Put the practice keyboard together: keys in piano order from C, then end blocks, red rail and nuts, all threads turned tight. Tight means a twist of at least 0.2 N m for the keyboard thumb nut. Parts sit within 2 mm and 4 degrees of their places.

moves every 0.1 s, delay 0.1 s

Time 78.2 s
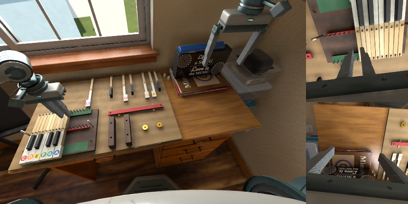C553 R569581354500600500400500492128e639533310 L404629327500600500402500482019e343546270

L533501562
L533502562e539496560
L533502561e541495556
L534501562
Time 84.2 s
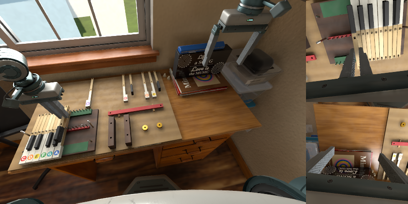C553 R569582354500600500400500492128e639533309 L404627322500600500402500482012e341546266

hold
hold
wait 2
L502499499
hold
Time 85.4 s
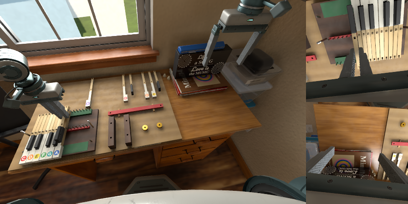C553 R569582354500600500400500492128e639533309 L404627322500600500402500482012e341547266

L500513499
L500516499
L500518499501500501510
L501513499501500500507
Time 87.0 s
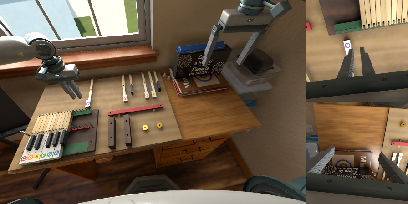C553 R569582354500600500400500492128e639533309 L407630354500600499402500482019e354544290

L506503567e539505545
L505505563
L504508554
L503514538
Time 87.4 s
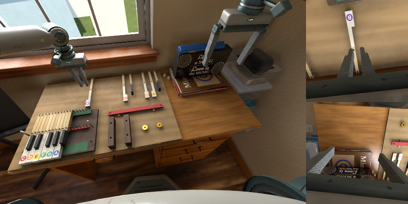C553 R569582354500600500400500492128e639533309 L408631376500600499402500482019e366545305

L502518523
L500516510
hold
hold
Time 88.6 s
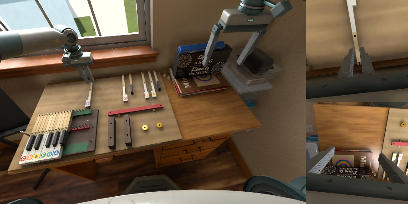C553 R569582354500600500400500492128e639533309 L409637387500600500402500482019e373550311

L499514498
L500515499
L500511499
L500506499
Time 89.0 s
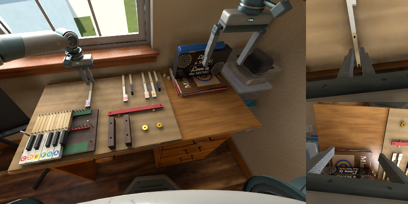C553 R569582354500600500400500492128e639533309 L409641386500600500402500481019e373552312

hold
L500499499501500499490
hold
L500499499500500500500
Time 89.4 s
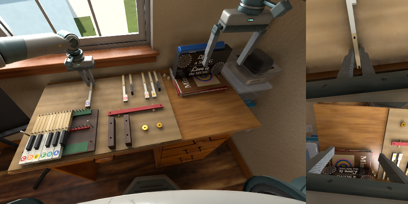C553 R569582354500600500400500492128e639533309 L409642386500600500402500481011e373553312

hold
L500498499500500500496
L500490499
L500479498
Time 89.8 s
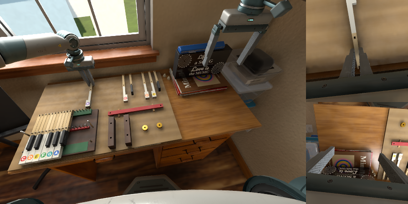C553 R569582354500600500400500492128e639533309 L409642386500600500402500481012e373553312

L500463493
L499452484e490474489
L499452468
L498460453
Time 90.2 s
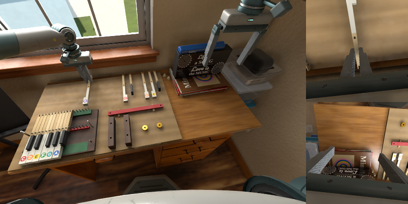C553 R569582354500600500400500492128e639533309 L409633385500600501402500481012e371548309

L499471441
L498479435
L498486432e469493461
L498492431e470494459
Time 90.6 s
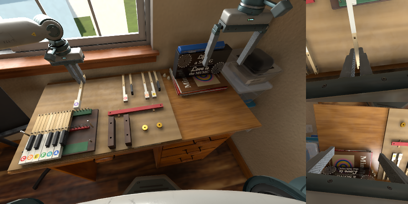C553 R569581354500600500400500492128e639533309 L409622369500600501402500481012e361541298

L498497430
L499499429
L499500429
L499500432
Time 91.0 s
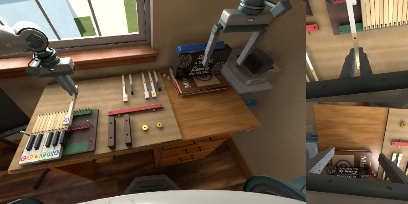C553 R569582354500600500400500492128e639533309 L408620347500600501402500481012e350540284

L499504440
L499508451
L499515467e492507483
L500519481
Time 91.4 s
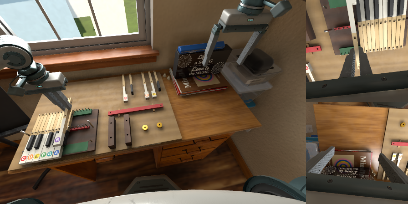C553 R569581354500600500400500492128e639533310 L407621327500600501402501481012e343543271

L501515491
L501509496
hold
hold
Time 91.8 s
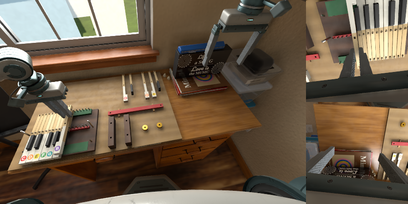C553 R569582354500600500400500492128e639533309 L407626323500600500402500481012e342545269

L500499499
hold
L500500499
L500501499500501501500
L500505499
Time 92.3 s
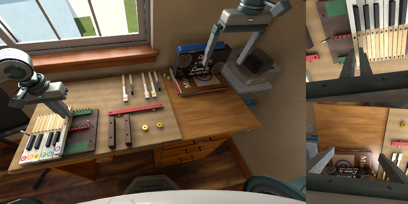C553 R569582354500600500400500492128e639533309 L407627323500600500402500481012e342545269

L500509499
L500514499
L500518499
L500517499500500500510
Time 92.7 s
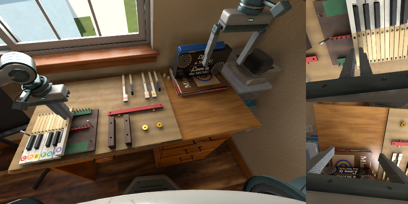C553 R569582354500600500400500492128e639533309 L407629323500600500402500482012e342546270

L500511500500500500507
L500505499
hold
L501495500
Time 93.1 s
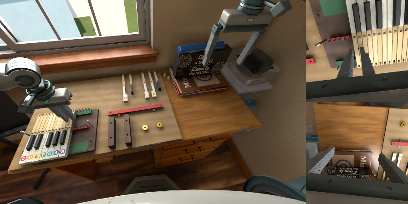C553 R569582354500600500400500492128e639533309 L407634323500600500402500482019e343548271

L502485501
L508480511
L518482526
L528489541e525487548
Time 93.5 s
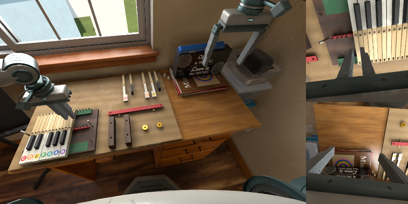C553 R569581354500600500400500492128e639533310 L408630325500600500402500482019e343547271

L535496551e533488558
L538499555
L539501556
L539501556
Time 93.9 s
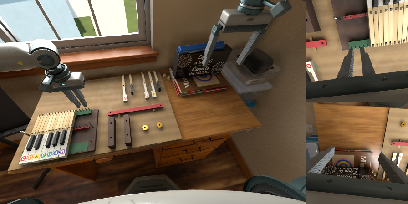C553 R569582354500600500400500492128e639533309 L419629340499600499402499482019e352543287

L539502556
L538502556
L539502556e548502546
L538502556e550501543
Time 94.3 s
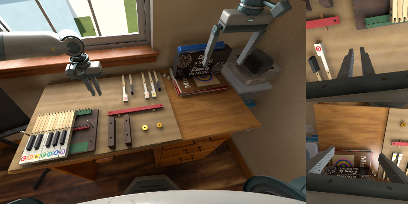C553 R569582354500600500400500492128e639533309 L431630359499600499402499482019e366543305

L538501557
L538502556
L538502557
L536503554
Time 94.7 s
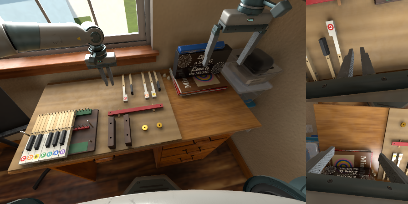C553 R569582354500600500400500492128e639533309 L444630378500600499402499482019e383544318

L533505548
L525510538
L516516524
L507518512
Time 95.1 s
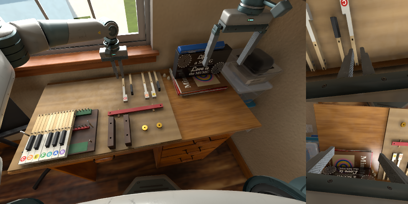C553 R569582354500600500400500492128e638533309 L454633393500600499402499482019e400548328

L502512505
hold
hold
hold
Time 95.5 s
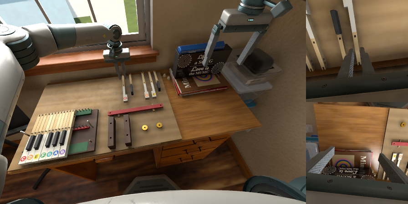C553 R569582354500600500400500492128e639533309 L456637395500600500402500482019e404551330

hold
L499505498501499499500
L499510498
L499514498
L499514499
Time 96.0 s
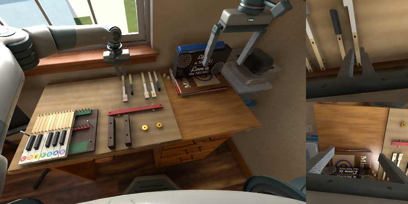C553 R569582354500600500400500492128e639533309 L456639395500600500402500481019e404552329

L499511499
hold
hold
L499499499500500500490
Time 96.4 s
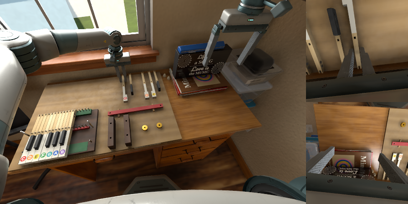C553 R569582354500600500400500492128e639533309 L456643395500600500402500481019e404555329

hold
hold
hold
L499497499
L499488499500500500496
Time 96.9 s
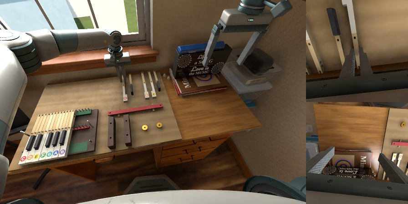C553 R569582354500600500400500492128e639533309 L456643395500600500402500481012e404555330

L499476497
L495461490
L489452480e480469490
L478454466
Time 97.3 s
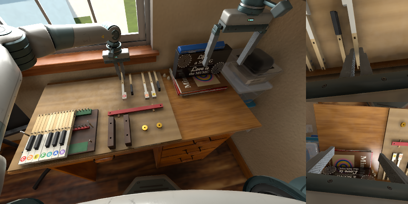C553 R569582354500600500400500492128e638533309 L455635394500600501402500481012e402551329

L469463452
L463474443
L461481438
L461487436
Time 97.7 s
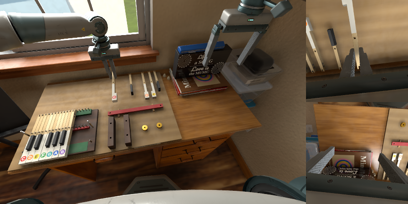C553 R569582354500600500400500492128e639533309 L446623380500600502402500481012e388541321

L461491435
L460496435e450496456
L460498435
L459500435
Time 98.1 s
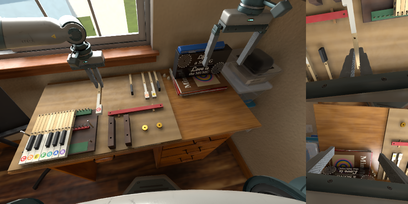C553 R569582354500600500400500492128e639533309 L433620359500600501402501481012e370539307

L460500435
L460500435
L461501436e461508443
L465503442e468507447
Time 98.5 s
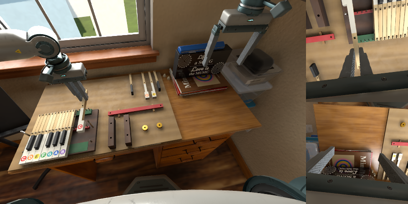C553 R569582354500600500400500492128e639533309 L420620339500600501402501481012e354540290

L471507451
L480514466
L488519480
L495517490
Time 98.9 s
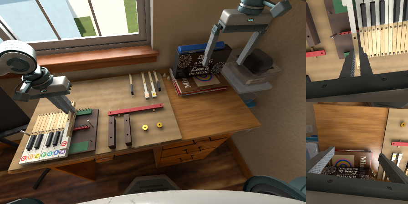C553 R569582354500600500400500492128e639533310 L412623325501600501402501481012e345542274

hold
hold
hold
hold
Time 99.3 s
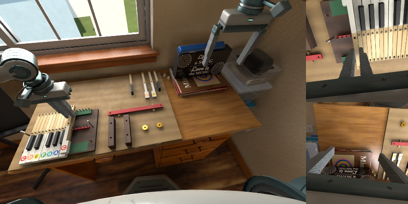C553 R569582354500600500400500492128e639533309 L411627323500600500402500481012e344545272

hold
L500501500
L500503500500500501500
L500508500
L500512499
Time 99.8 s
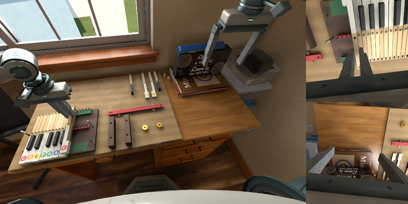C553 R569582354500600500400500492128e639533309 L411627323500600500402500481012e344545272

L500516499
L501518499500501500510
L500514499500501500507
L500506499
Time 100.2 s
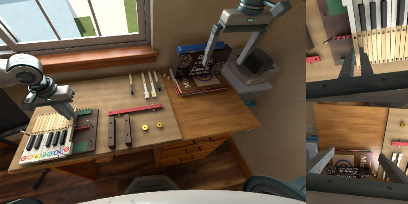C553 R569582354500600500400500492128e639533309 L411632323500600500402500481023e344547273

L501492501
L505482505
L516481519
L528486535e525486544
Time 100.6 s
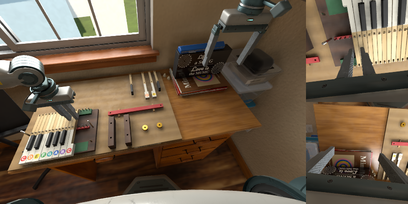C553 R569582354500600500400500492128e639533309 L411632324500600500402500482019e344547274

L537493549
L542498555
L544500556
L545501556
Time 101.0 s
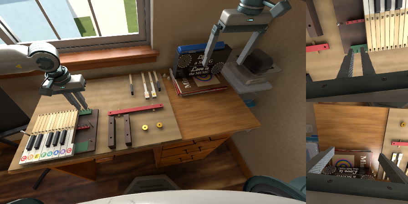C553 R569582354500600500400500492128e639533309 L421629337499600500402499482019e353543289

L545501556e548499553
L544502557e552500551
L544502557
L544502557
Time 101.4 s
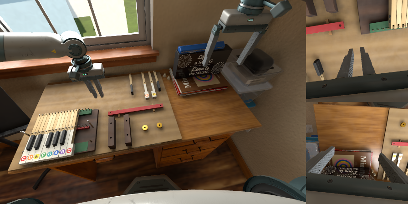C553 R569582354500600500400500492128e639533309 L434629353500600499402499482019e369543307

L543502557
L543502557
L543501557
L542502556
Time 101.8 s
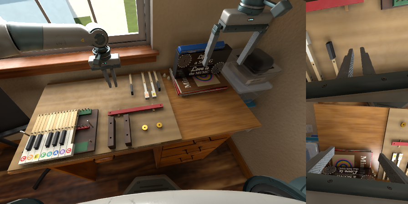C553 R569581354500600500400500492128e639533309 L449630374500600499402499482019e386544321

L540504552
L535506546
L524513533
L514518520
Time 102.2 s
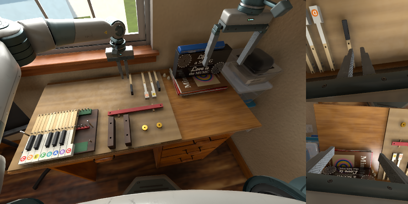C553 R569582354500600500400500492128e638533309 L463632392500600499402499482019e406548330

L505516509
hold
hold
hold
